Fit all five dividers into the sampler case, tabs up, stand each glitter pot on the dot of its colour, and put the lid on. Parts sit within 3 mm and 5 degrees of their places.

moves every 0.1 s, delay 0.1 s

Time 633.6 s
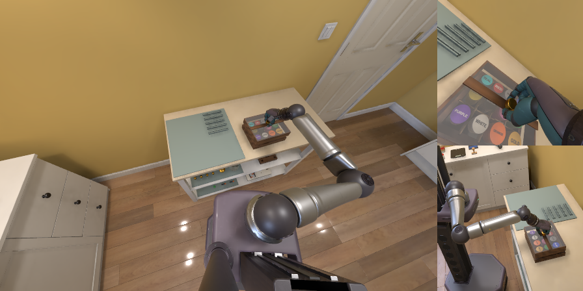C559 R573670397499600502469498595008t516531624i516563625m507545563r490543556l478541551e618624288

hold
R498499500
hold
hold
hold
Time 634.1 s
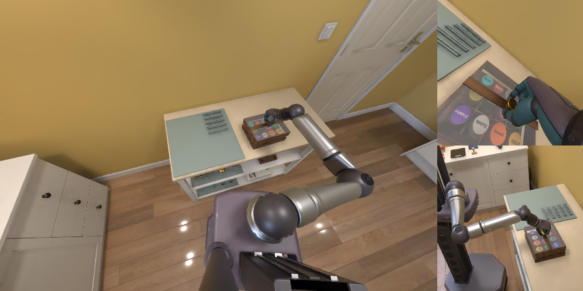C559 R573670397499600502469498595008t516531624i516563625m507545563r490543556l478541551e618624289

R498502498501501499500
R497506497502501498500
R497508497502501498500
R498508498
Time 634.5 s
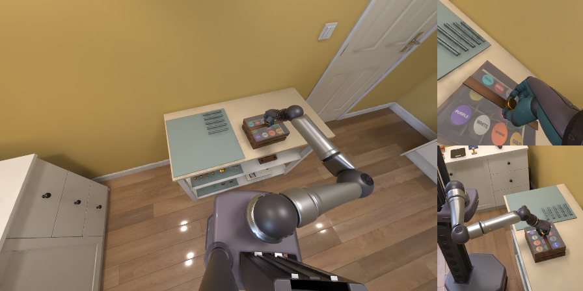C559 R572672397501600503470498595008t516531624i516563625m507545563r490543556l478541551e618625288

R498508499e499508498
R499508499
R499505499
hold
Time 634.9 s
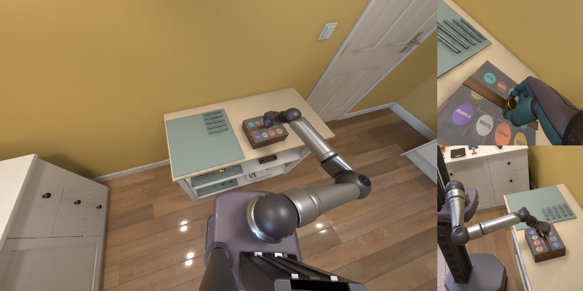C559 R572675396501600504470497595008t516531624i516563625m507545563r490543556l478541551e618627288

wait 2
R499500499t500505499i500495499
Rt500499500i500499500
Rt500498500i500502500
Rt500496500i500504500
Rt500489500i500511500m500500502r500499502l500499502
Rt500486500m500499507r500496503l500499504
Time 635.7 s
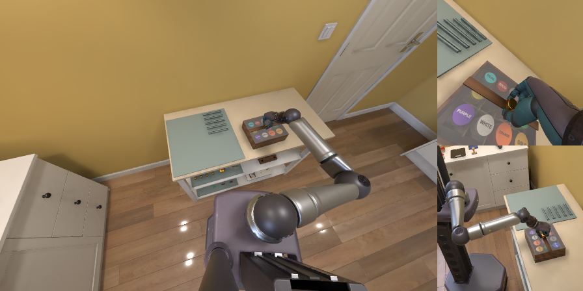C559 R572676397501600504470497595010t516529624i515565625m507545563r490543556l478541551e618628288

Rt500487500m500498508r500499505l500499503
R500500499t500490500m500499507r500499503l501499505
Rm500500505r500500502
Rt499496501r500501504l501499504
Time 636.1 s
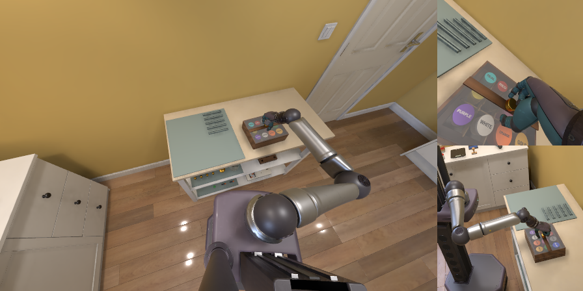C559 R572676397501600503470497595027t516516624i515575625m507543571r490541561l478540556e618627288

R500494499t499498501r500501504l500500502
R500484499t499499501r500500502
R499469498t500502500r500499501e503486500
R499455497t500505500r500499501e504479500
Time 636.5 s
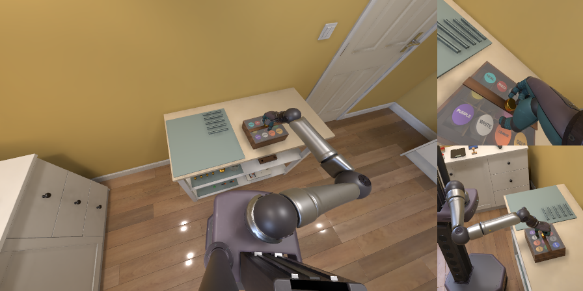C559 R572674396501600503470497595031t515513625i515575625m507543574r490541564l478539559e618626288

R496448486e506474494
R492449470r500500501e509475481
R488455454e510477471
R486462445e510483463
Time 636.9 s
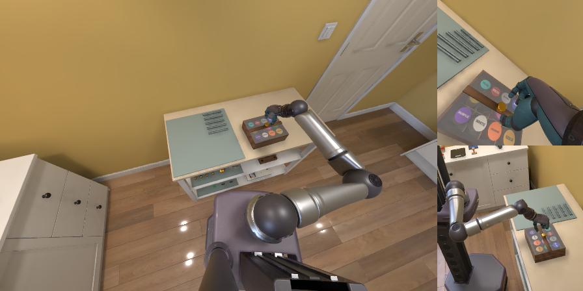C559 R572661394501600504470497595027t515517625i515575625m507543574r490540565l478539559e620619286

R487470448e509486463
R489478457e506489470
R492486471e503494481
R496492484e502496489
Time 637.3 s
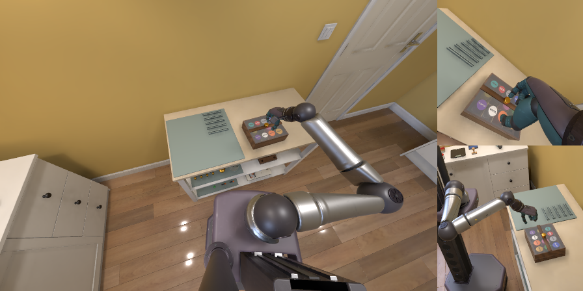C559 R567648376501600504470496595026t515518625i515575625m507543574r490540566l478539559e623614275

hold
hold
R499499499
hold
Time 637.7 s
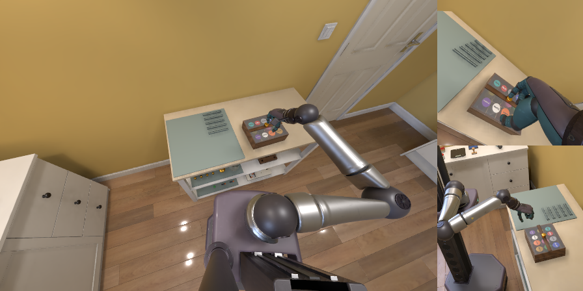C559 R566646372501600504470497595026t515518625i515575625m507543574r490540566l478539559e623612272

hold
hold
hold
hold
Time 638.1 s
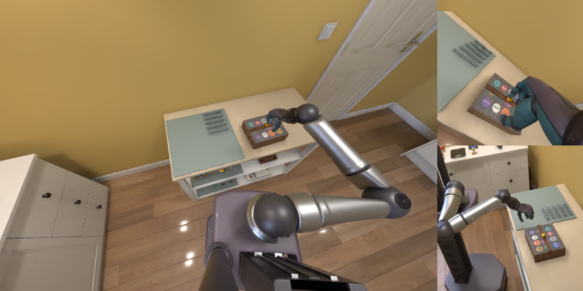C559 R566646372501600504470497595026t515518625i515575625m507543574r490540566l478539559e623612272

hold
hold
hold
hold
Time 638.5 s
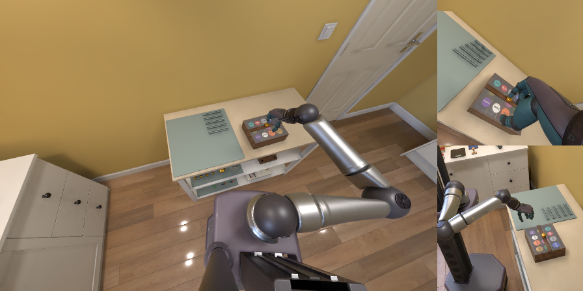C559 R566646372501600503470497595026t515518625i515575625m507543574r490540566l478539559e623612272

done
